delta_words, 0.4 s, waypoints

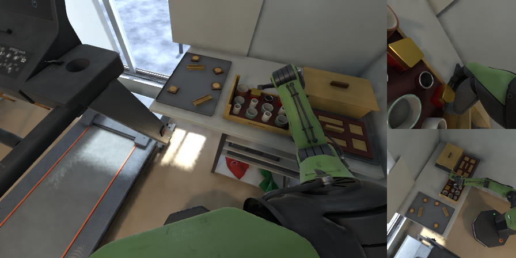R 418 532 517, 43 89 -12, 37 -5 93, 39, tips 15 20 125, 24 75 126, 6 72 126, -10 43 56. Base. Camera 601, 0 84 54, 100 0 0

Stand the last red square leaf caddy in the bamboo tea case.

R left 12 up 23 away 2 tipaway 0 open 9t500495500i500504499m500505500r500500500 B500500500
